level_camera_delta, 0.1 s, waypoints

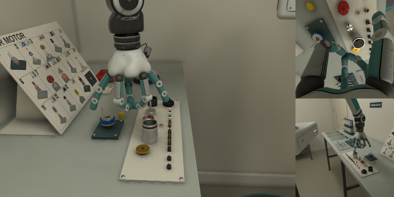R -49 265 572, 0 100 0, 18 0 -98, 7, tips 0 -11 132, 94 -30 143, 7 10 132, -7 9 132, -94 -30 143. Camera 1212, -1 39 92, 100 3 0

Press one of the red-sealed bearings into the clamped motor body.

R485500515500577501493t500502498i500499500m498499498r502498498l500500500
